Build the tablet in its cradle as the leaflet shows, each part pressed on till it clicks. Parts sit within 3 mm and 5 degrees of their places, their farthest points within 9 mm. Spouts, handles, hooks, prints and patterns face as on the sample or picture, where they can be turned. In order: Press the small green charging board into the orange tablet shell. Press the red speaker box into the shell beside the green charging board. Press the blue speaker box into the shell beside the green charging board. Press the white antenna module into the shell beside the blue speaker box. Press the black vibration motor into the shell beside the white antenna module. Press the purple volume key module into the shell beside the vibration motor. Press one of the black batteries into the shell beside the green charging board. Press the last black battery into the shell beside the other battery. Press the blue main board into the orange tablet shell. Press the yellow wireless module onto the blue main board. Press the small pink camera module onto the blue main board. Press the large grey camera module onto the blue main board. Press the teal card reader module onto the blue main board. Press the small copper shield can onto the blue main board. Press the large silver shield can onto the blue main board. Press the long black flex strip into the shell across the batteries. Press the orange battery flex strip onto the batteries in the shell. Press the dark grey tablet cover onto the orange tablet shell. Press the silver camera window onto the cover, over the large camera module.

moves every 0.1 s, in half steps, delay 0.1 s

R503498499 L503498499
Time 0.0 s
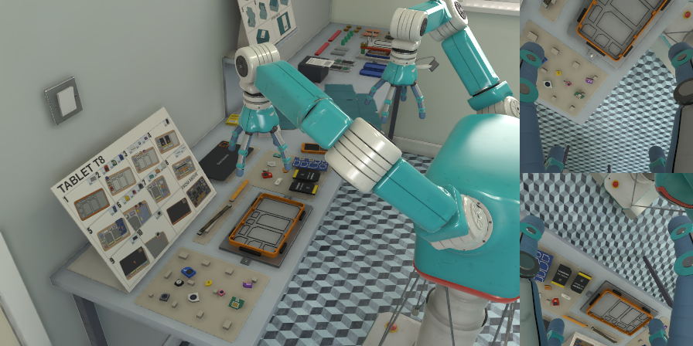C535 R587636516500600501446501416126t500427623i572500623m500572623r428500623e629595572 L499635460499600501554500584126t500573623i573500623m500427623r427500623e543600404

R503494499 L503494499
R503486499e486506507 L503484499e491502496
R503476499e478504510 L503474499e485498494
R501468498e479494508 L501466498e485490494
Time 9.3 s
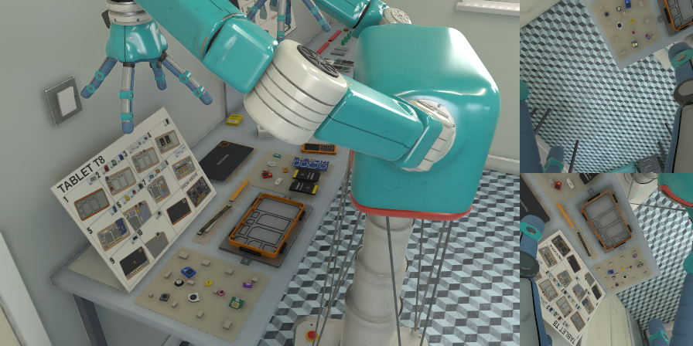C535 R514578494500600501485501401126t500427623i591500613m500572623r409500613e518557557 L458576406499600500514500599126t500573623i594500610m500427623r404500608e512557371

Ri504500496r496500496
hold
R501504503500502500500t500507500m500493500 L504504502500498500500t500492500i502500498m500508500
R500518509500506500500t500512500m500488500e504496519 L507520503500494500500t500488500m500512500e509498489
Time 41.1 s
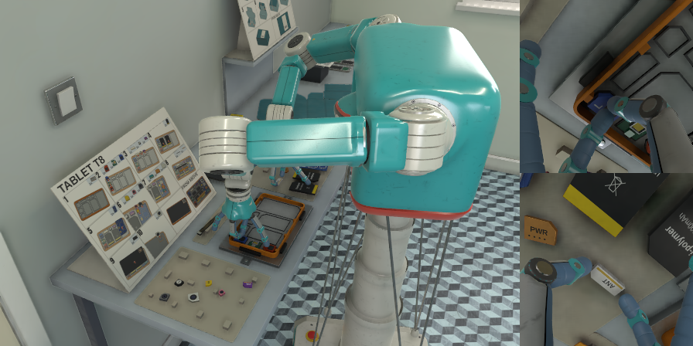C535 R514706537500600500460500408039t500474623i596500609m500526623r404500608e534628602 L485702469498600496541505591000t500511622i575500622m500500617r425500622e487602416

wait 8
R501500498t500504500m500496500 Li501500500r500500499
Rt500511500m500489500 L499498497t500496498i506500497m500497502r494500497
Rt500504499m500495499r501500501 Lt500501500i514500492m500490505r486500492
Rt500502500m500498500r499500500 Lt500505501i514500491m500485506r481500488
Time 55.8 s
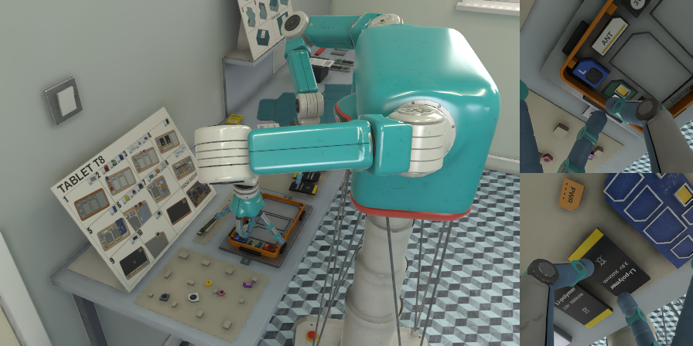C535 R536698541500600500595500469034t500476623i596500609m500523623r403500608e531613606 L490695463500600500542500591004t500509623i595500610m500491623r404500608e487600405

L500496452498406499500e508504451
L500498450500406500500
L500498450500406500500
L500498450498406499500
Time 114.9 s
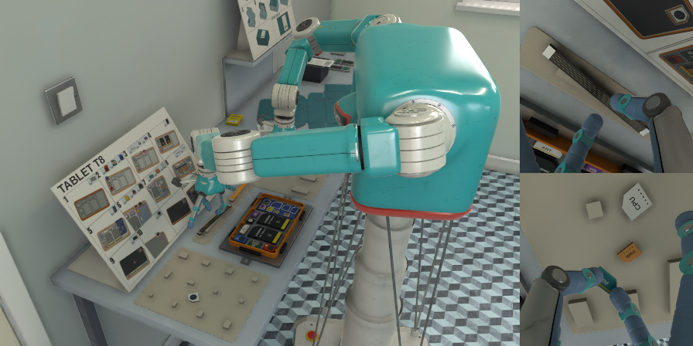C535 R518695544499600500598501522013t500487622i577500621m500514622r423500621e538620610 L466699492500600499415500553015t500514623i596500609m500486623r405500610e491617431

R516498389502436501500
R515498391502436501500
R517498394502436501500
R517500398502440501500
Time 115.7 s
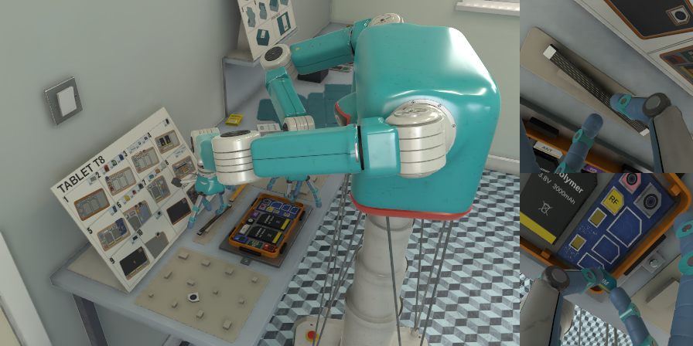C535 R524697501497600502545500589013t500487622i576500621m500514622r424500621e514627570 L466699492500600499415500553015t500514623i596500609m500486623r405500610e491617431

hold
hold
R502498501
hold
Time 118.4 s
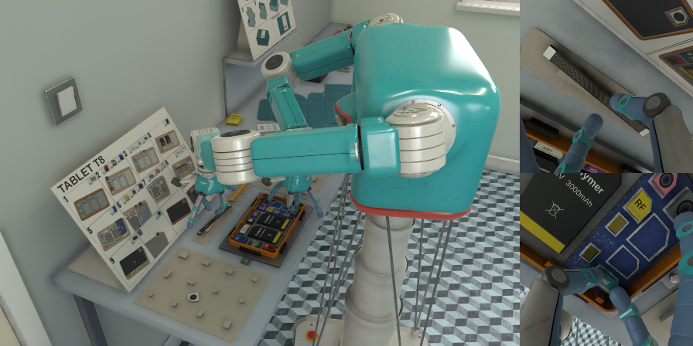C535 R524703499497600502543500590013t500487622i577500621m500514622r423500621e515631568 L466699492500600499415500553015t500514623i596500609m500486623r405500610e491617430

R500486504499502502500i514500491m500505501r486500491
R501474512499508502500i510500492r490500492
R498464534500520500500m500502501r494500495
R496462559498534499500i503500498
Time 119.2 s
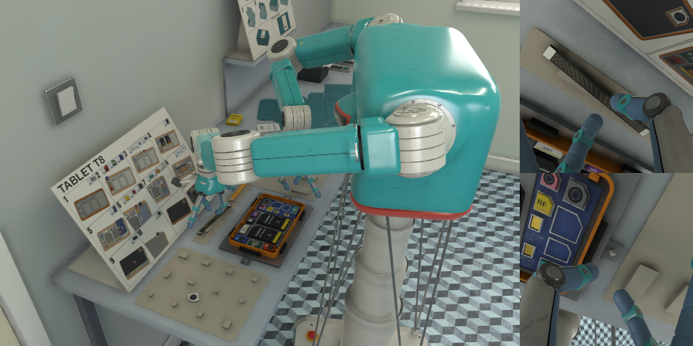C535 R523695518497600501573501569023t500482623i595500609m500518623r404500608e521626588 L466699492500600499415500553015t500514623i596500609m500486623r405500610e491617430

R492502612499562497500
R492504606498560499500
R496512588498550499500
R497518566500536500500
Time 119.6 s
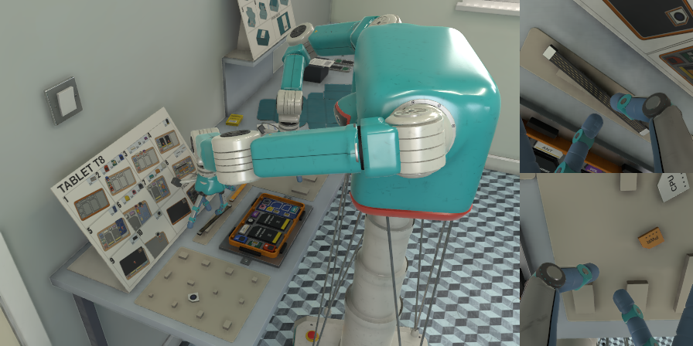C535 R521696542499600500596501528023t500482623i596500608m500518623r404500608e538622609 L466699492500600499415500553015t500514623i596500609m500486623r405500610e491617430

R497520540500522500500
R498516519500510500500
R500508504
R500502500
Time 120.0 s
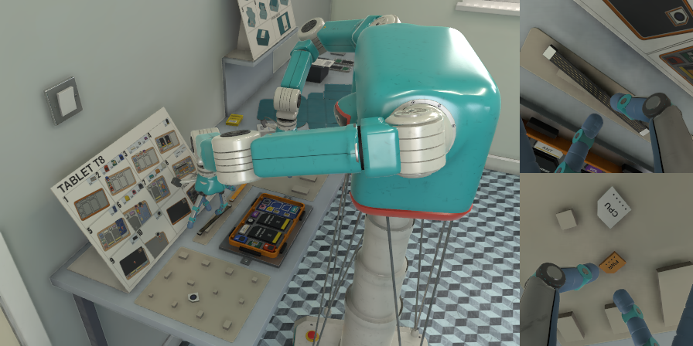C535 R520700552500600500600500510023t500482623i596500608m500518623r404500608e545621615 L466699492500600499415500553015t500514623i596500609m500486623r405500610e491617430

R501498498500500500500
hold
R503498499
R504504502
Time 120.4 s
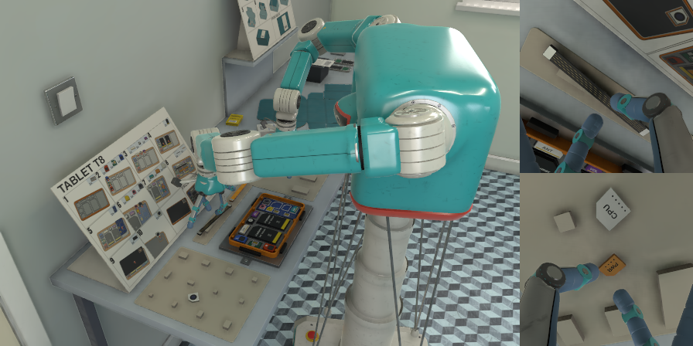C535 R520700552500600500600500509023t500482623i596500608m500518623r404500608e545621614 L466699492500600499415500553015t500514623i596500609m500486623r405500610e491617430

R505512504
R504518506
R504522506
R503518503
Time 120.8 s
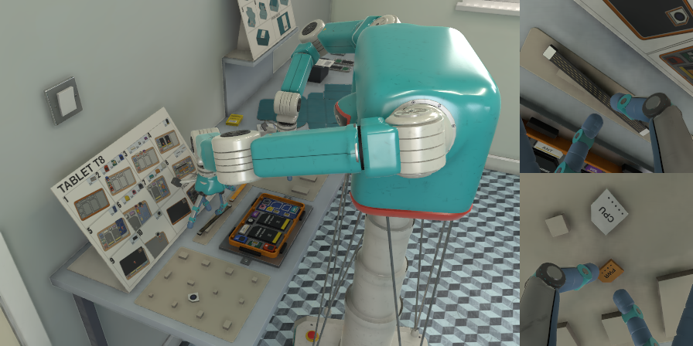C535 R521704553500600500600500510023t500482623i596500608m500518623r404500608e546622614 L466699492500600499415500553015t500514623i596500609m500486623r405500610e491617430

R502510501
hold
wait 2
R502500501t500505500m500495500
hold
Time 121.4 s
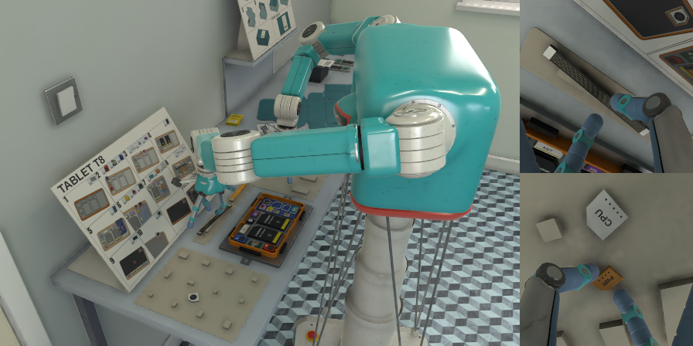C535 R521706553500600500600500510023t500482623i596500608m500518623r404500608e546624614 L466699492500600499415500553015t500514623i596500609m500486623r405500610e491617430

R500500500t500505500m500494500
R500498500t500505500m500494500
Rt500505500m500494500
Rt500502499i499500501m500496498
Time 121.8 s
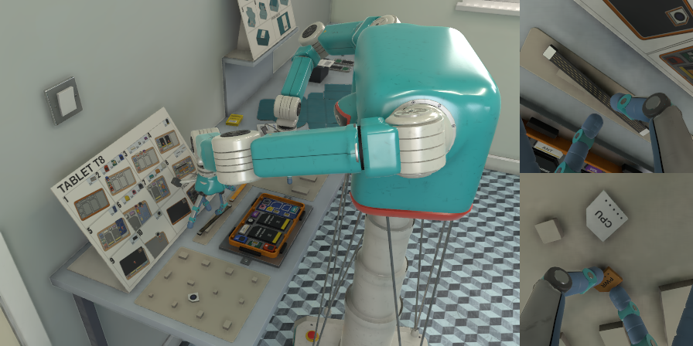C535 R521707553500600500600500510012t500487623i596500608m500513624r404500608e546624614 L466699492500600499415500553015t500514623i596500609m500486623r405500610e491617430

Rt500504497i497500503m500491495r503500503
Ri495500504r505500504
R502494501t500503498i495500504m500494496r505500504
R503484499t500504498i495500504m500493496r505500504
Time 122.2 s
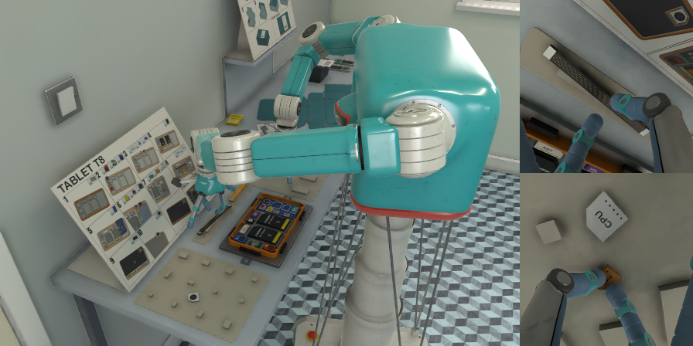C535 R521706553500600500600500510005t500490622i594500610m500509622r406500610e546624614 L466699492500600499415500553015t500514623i596500609m500486623r405500610e491617430

R500466496500508500500t500505497i495500504m500492495r505500504
R500450489500520500500t500507496i495500504m500491494r505500504
R502450477500544500500i494500504r506500504
R500460465500570500500i494500504
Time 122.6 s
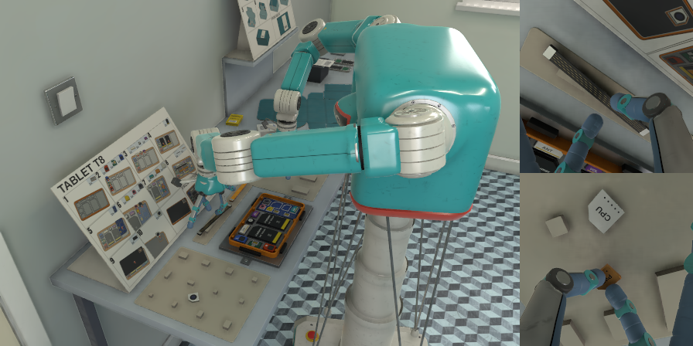C535 R520700552500600500600500503005t500489622i588500615m500508621r412500615e546621615 L466699492500600499415500553015t500514623i596500609m500486623r405500610e491617430

R500476456500586500500m500491495
R501488454500594500500i496500502r504500502
R501494452500596500500
R500496452500598500500i497500501r504500502
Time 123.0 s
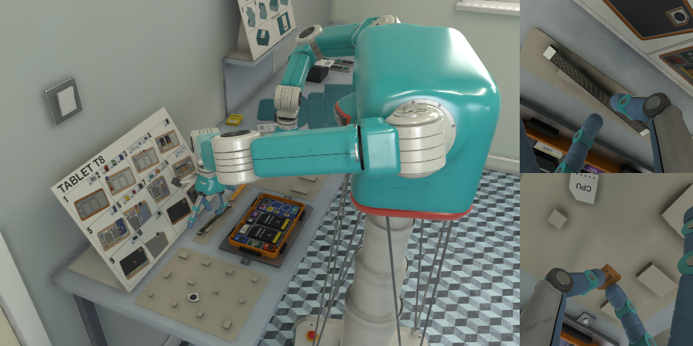C535 R520695544500600500584500446006t500489622i582500619m500508621r417500618e542626611 L466699492500600499415500553015t500514623i596500609m500486623r405500610e491617430

R500498452500598500500i496500502r504500502
R501498452500598500500
R501498454500598500500i496500502r504500502
R501498452500598500500
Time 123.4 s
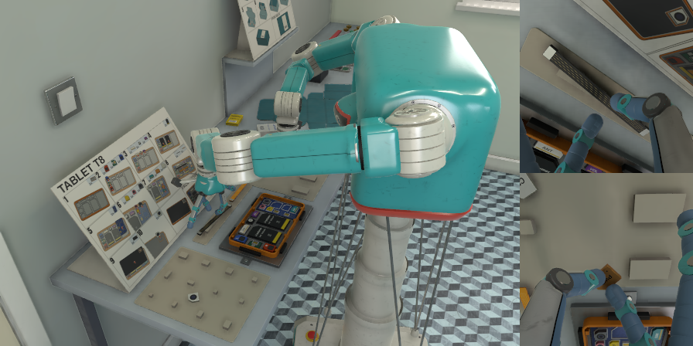C535 R520694533500600500526500404006t500489622i578500621m500508621r421500621e540637602 L466699492500600499415500553015t500514623i596500609m500486623r405500610e491617430

R500498452500598500500
R501498454500596500500
R501498452499598502500e490530454
R500498452499598502500e477510459
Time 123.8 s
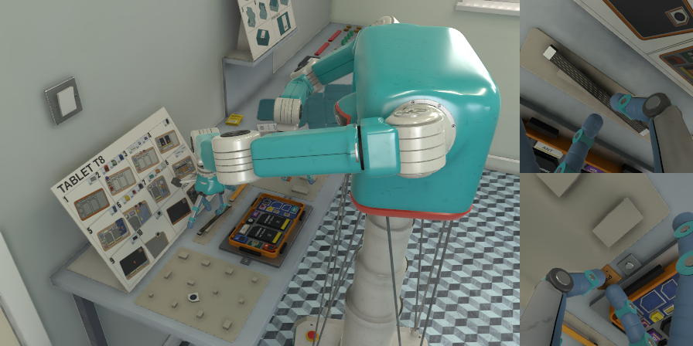C535 R519695523500600500455500411006t500489622i576500622m500508621r424500622e539649592 L466699492500600499415500553015t500514623i596500609m500486623r405500610e491617430

R499498453500598500500e470500458
R499498453500598500500e469496460
R501498452500598500500e472496459
R501498452500598500500e475496458
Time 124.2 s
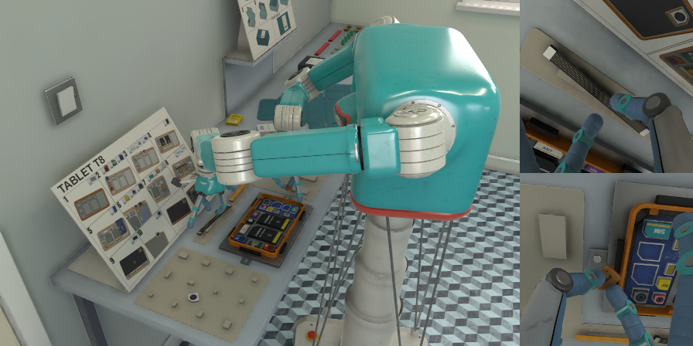C535 R519695514500600500411500455006t500489622i576500622m500508621r424500622e533650583 L466699492500600499415500553015t500514623i596500609m500486623r405500610e491617430

R499506458500588500500e484504462
R500516465500574500500e500520465
R502518477500552500500
R502516486500530500500
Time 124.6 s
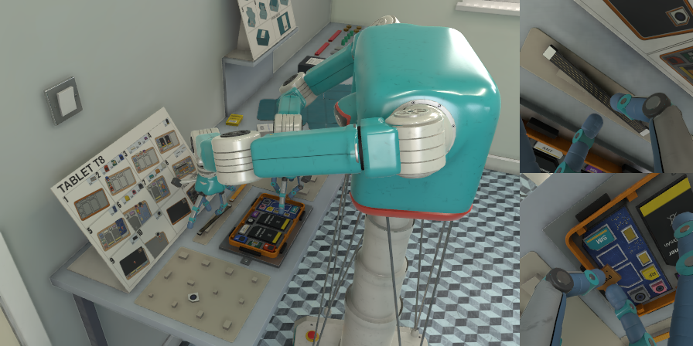C535 R519697504500600500404500527006t500489622i576500622m500508621r424500622e530651574 L466699492500600499415500553015t500514623i596500609m500486623r405500610e491617430

R501510494499512502500
hold
R502498501500500500500
hold
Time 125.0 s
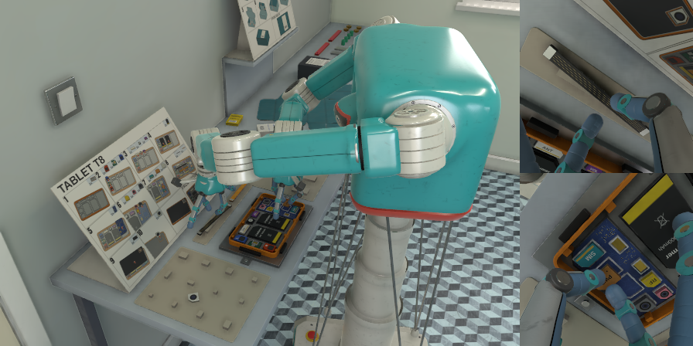C535 R519699502500600500408500540006t500489622i576500622m500508621r424500622e532654572 L466699492500600499415500553015t500514623i596500609m500486623r405500610e491617430

hold
R500502500
R499508502
R499512502
R500512500
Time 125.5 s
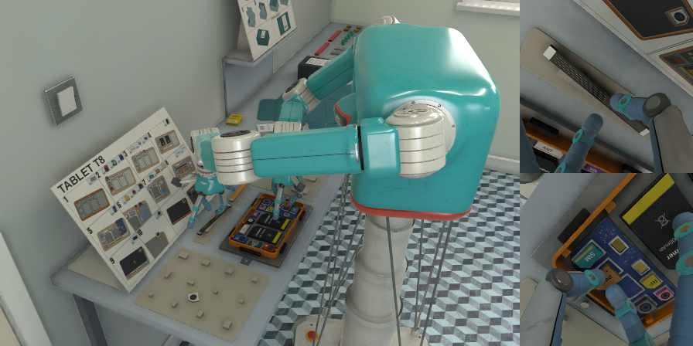C535 R518700502500600500408500540006t500489622i576500622m500508621r424500622e532654572 L466699492500600499415500553015t500514623i596500609m500486623r405500610e491617430

R502510501
R503506499
R502510501
R502516501
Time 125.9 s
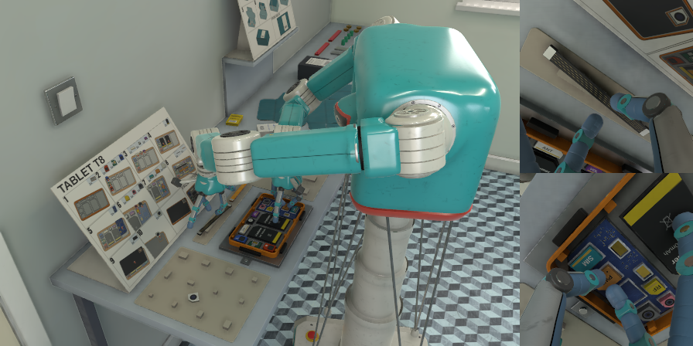C535 R518703502500600500408500540006t500490622i576500622m500509622r424500622e533655572 L466699492500600499415500553015t500514623i596500609m500486623r405500610e491617430

R502522501
R502528501
hold
R502522501
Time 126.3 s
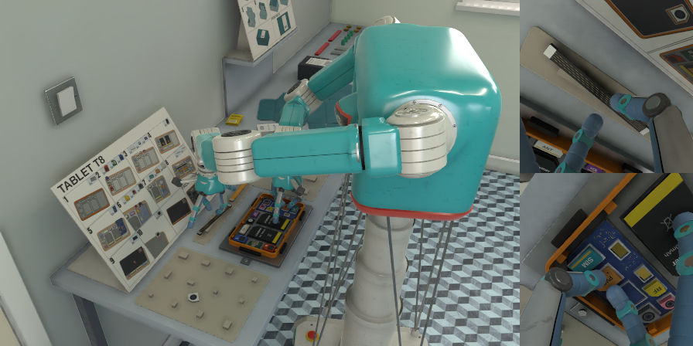C535 R518703502500600500408500540006t500490621i576500622m500510621r424500622e533655572 L466699492500600499415500553015t500514623i596500609m500486623r405500610e491617430

R501508503
R501494503
R501492503
hold
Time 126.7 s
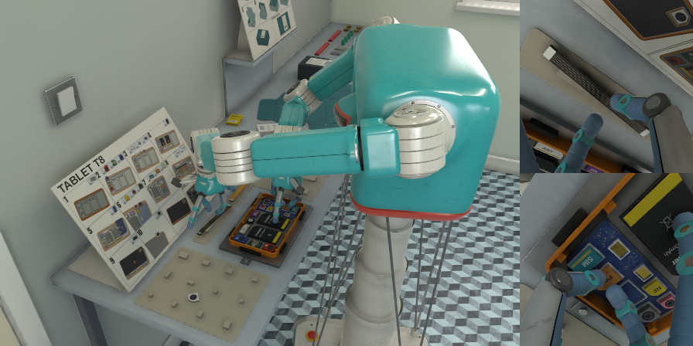C535 R518703502500600500408500540006t500490622i576500622m500509622r424500622e533655573 L466699492500600499415500553015t500514623i596500609m500486623r405500610e491617430

hold
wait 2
R501496498t500504498i505500497m500494497r495500497
Rt500499500i512500493m500500499r488500493
R503494499t500497501i515500491m500505501r486500491
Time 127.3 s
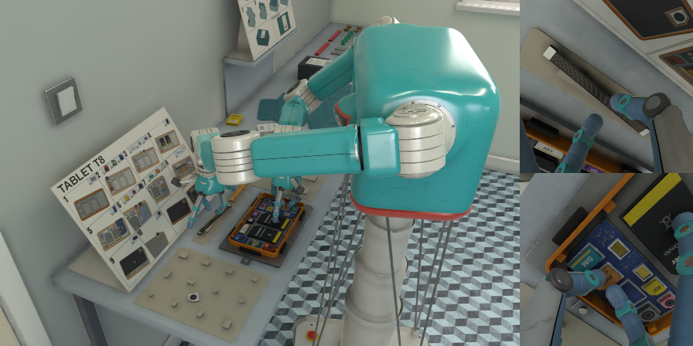C535 R518703502500600500408500540006t500490622i576500622m500509622r423500621e533655572 L466699492500600499415500553015t500514623i596500609m500486623r405500610e491617430

R501482503500496500500t500496501i515500490m500506501r486500491
R499470513500486500500i511500492m500505502r489500492
R495462537500464500500
R491462564500438500500
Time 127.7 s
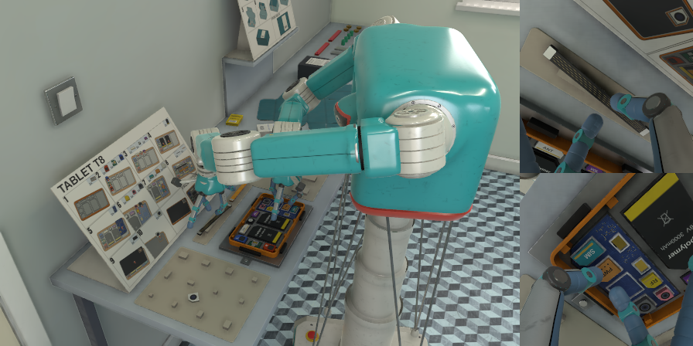C535 R518700503500600500407500536014t500486623i594500611m500513622r406500611e532653574 L466699492500600499415500553015t500514623i596500609m500486623r405500610e491617430

R487476584500420500500
R485490594500408500500e507430593
R485498598500404500500e517428591
R484498600500402500500
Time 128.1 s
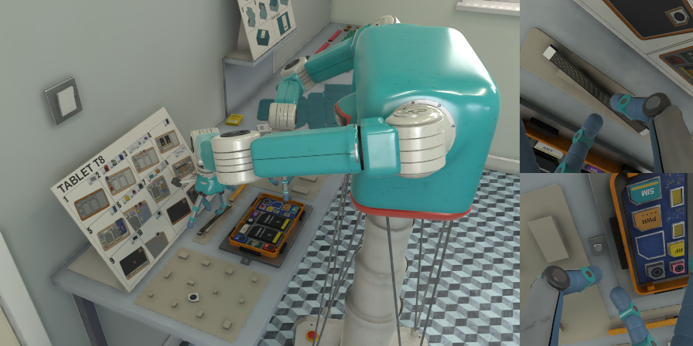C535 R515695520500600500402500481015t500486623i596500608m500514623r404500609e531641590 L466699492500600499415500553015t500514623i596500609m500486623r405500610e491617430

R484500600500402500500
R484498600500402500500
R485498598500402500500
R484500596500404500500
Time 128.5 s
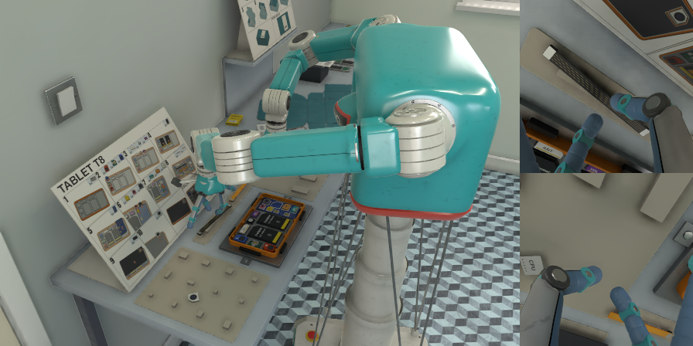C535 R511695542500600500440500420015t500486623i596500608m500514623r404500609e538626607 L466699492500600499415500553015t500514623i596500609m500486623r405500610e491617430

R486510581500418500500
R491518566502434501500
R495520541502458501500
R497518521500478500500
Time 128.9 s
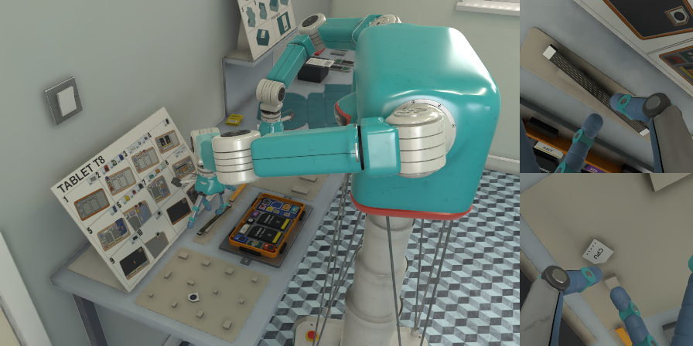C535 R508697560500600500496500400015t500486623i596500608m500514623r404500609e546617616 L466699492500600499415500553015t500514623i596500609m500486623r405500610e491617430

R499510506
hold
R503498499
hold
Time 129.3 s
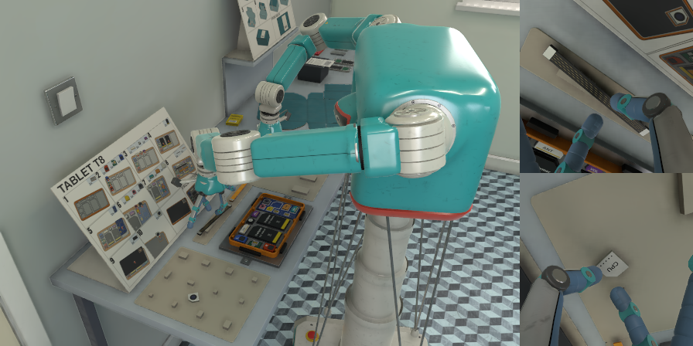C535 R508700562501600500506500400015t500486623i596500608m500514623r404500609e546617616 L466699492500600499415500553015t500514623i596500609m500486623r405500610e491617430

R503500499t500496500m500504500
R505506498t500493500m500507500
R508512497
R508518497502498501500
R505522498
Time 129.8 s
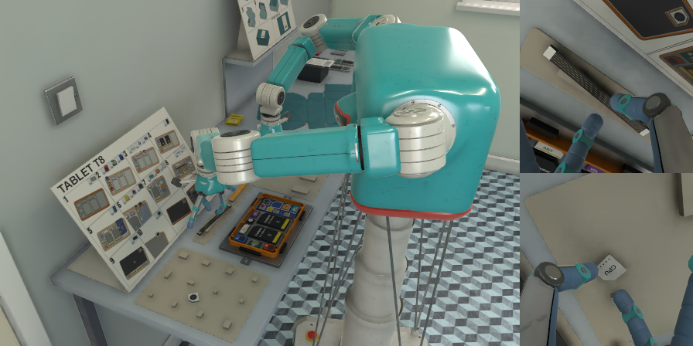C535 R509702562501600500506500400026t500480623i596500608m500519623r404500609e547618616 L466699492500600499415500553015t500514623i596500609m500486623r405500610e491617430

R505518498
R503510499
hold
hold
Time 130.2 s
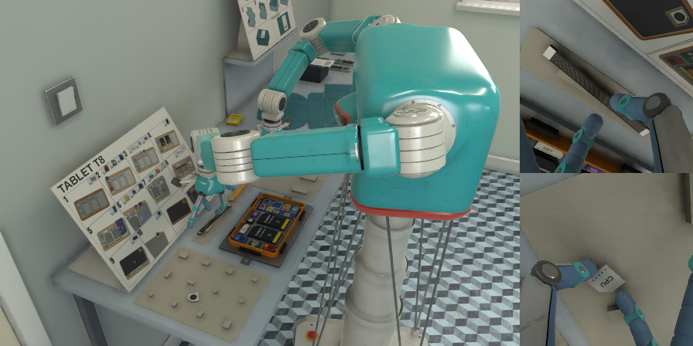C535 R509706562500600500507500400029t500479623i596500608m500521623r404500609e546621615 L466699492500600499415500553015t500514623i596500609m500486623r405500610e491617430

hold
R502498501t500508500m500491500
R502500501t500504500m500497499
Rt500505498i498500501m500491497r501500501
R501498498t500505500i499500500m500494500r500500499
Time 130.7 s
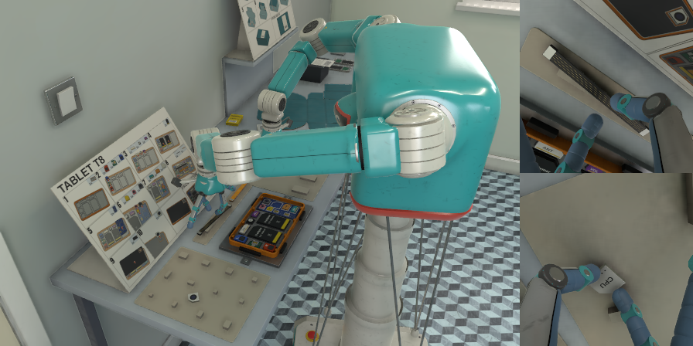C535 R509707562500600500507500400020t500483623i596500608m500517623r404500609e546621615 L466699492500600499415500553015t500514623i596500609m500486623r405500610e491617430

Rt500499500i501500499m500501500
Rt500503499i501500500m500497498r500500499
Rt500507497i498500502m500490495r501500501
Rt500509497i495500504m500488495r503500502
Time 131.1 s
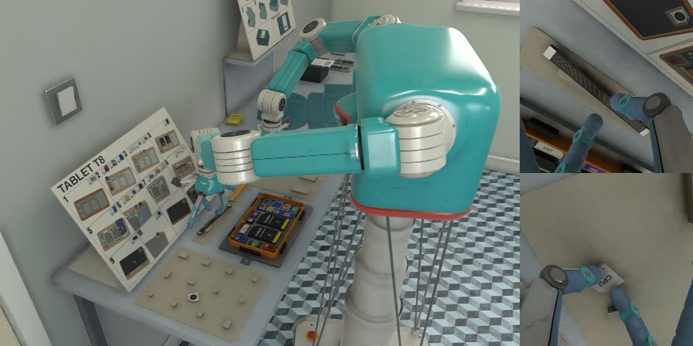C535 R509707562500600500507500400014t500486622i597500608m500513622r407500612e546621615 L466699492500600499415500553015t500514623i596500609m500486623r405500610e491617430

R502494501i493500506m500488495r504500503
R503486499500502500500t500509496i494500504m500488494r505500504
R501466492500508500500i496500503r506500504
R502450481500516500500i497500502
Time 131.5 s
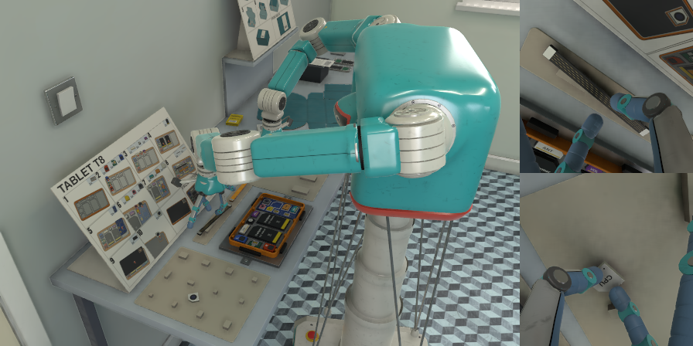C535 R510705562500600500505500400013t500486623i587500616m500513622r411500615e546621615 L466699492500600499415500553015t500514623i596500609m500486623r405500610e491617430

R503448460500540500500i496500503e482490492
R503456438500564500500i497500502r505500503e470506480
R505474419500582500500e460530462
R507488409500592500500i500500499r505500503
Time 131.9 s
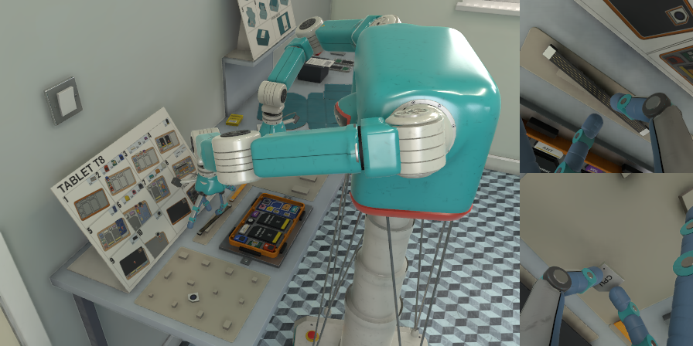C535 R510695552500600501470501405013t500486623i584500618m500513622r417500619e543619613 L466699492500600499415500553015t500514623i596500609m500486623r405500610e491617430

R506496407499596502500
R506498407499598502500
R506498407500598500500
R506498407500598500500
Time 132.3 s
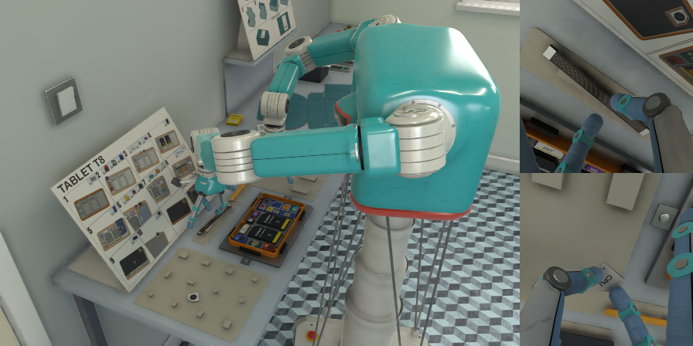C535 R511695531500600500415500448013t500486623i581500620m500513622r421500621e534631601 L466699492500600499415500553015t500514623i596500609m500486623r405500610e491617430

R507498409500596500500
R508502412499594502500
R505508424499582502500
R504516441500564500500
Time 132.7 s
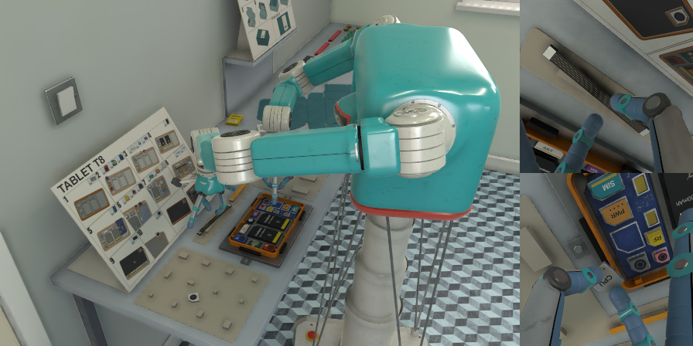C535 R512695512500600500401500516013t500486623i581500620m500513622r421500621e529644583 L466699492500600499415500553015t500514623i596500609m500486623r405500610e491617430

R503518464500540500500
R504514482499520502500
R503508493
R503502499
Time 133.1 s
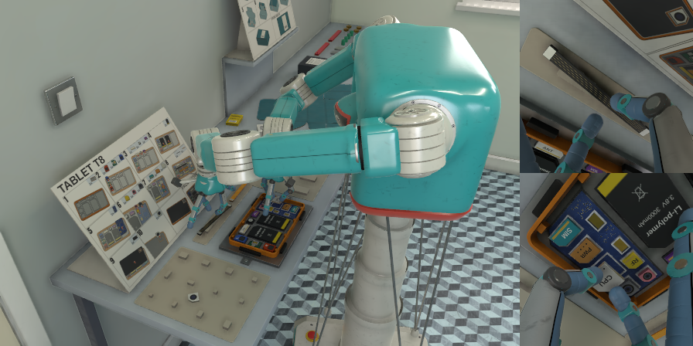C535 R512699505500600500409499541013t500486623i581500620m500513622r421500621e530651574 L466699492500600499415500553015t500514623i596500609m500486623r405500610e491617430

R502498501500500500500
hold
R500498500 L503498499
R500502500 L502504496
R497508501 L501510494
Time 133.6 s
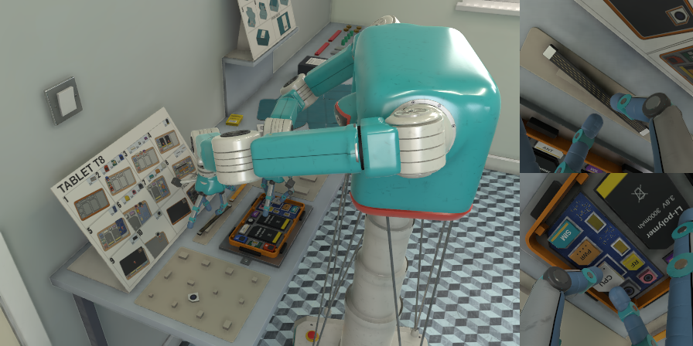C535 R512699505500600500409499541013t500486623i581500620m500513622r421500621e530651574 L466699492500600499415500553015t500514623i596500609m500486623r405500610e491617430

R497512501 L501516494
R499512502 L501518494
R500510500 L502514496
R500506500 L500508500
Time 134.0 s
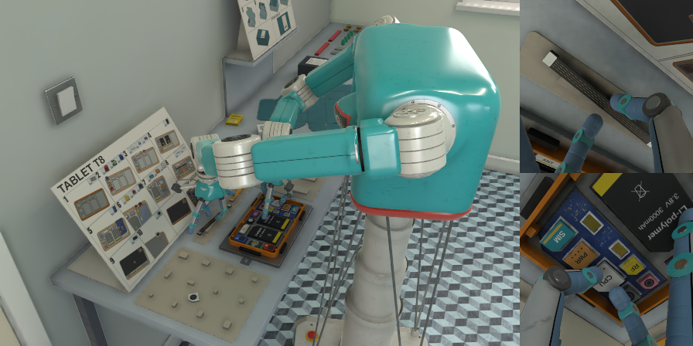C535 R511702505500600500409500541013t500486623i581500620m500513622r421500621e531652574 L466703491500600499415500553015t500514623i596500609m500486623r405500610e491619430

R503510499
R502518501 L502500501
R502524501
R502528501
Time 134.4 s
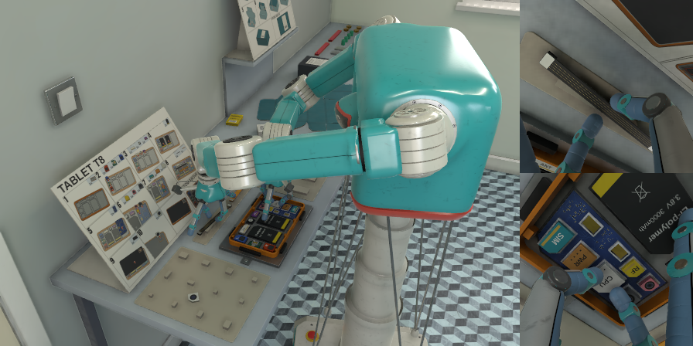C535 R511703505499600500409499541013t500487622i581500620m500513622r421500621e531652574 L466704491500600499415500553015t500514623i596500609m500486623r405500610e492620431

hold
R499524502 L498498499
R499510502e497498501
R499496502
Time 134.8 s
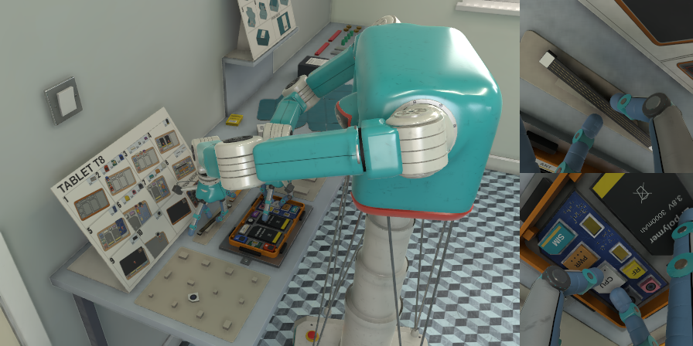C535 R511703505499600500409499540013t500487622i581500620m500514622r421500621e531652574 L466704491500600499415500553015t500514623i596500609m500486623r405500610e492620431

R499492502
hold
R502494501
hold
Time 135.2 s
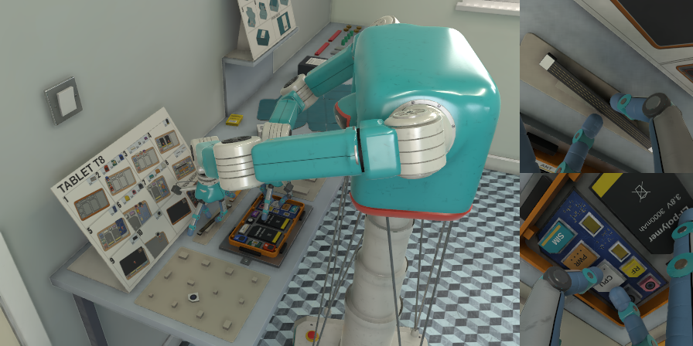C535 R511703505500600500409500541013t500487623i581500620m500513623r421500621e530651574 L466704491500600499415500553015t500514623i596500609m500486623r405500610e492620430

Rt500508496 Lt500496500m500504500r499500499
Rt500505497i506500496m500492496r495500497 Lt500495500m500505500
R502494501t500499499i512500491m500499499r491500494 L503500499t500495500m500505500
R500482504t500496500i511500492m500504500r485500489 Lt500495500m500505500
R495468511t500495501i514500489m500506501r487500490 Lt500495500m500505500r498500498
